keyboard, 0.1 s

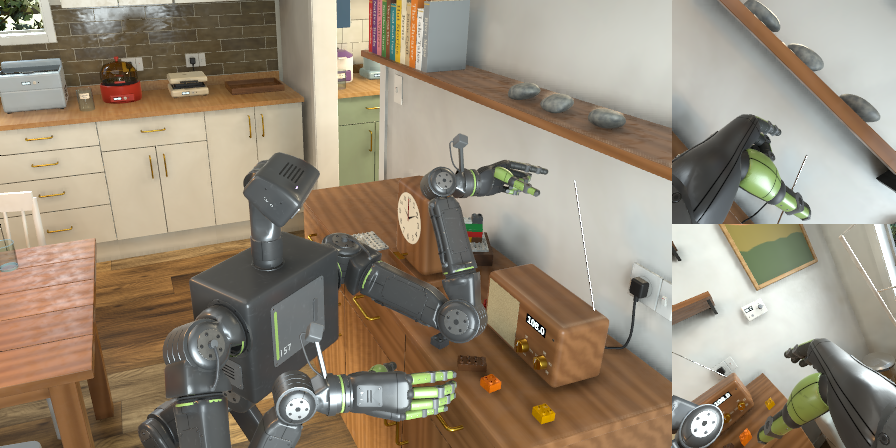R 130 660 839, 65 29 70, 76 -24 -60, 96, tips 15 -12 123, 21 106 124, 4 106 125, -13 107 122, -28 104 102. L 435 473 1252, 90 12 -41, -42 7 -90, 72, tips 15 12 123, 15 -105 124, 6 -44 74, -10 -40 66, -22 -39 60. Base. Camera 888, -1 41 91, 100 2 0

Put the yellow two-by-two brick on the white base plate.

B 8 1 -1.4
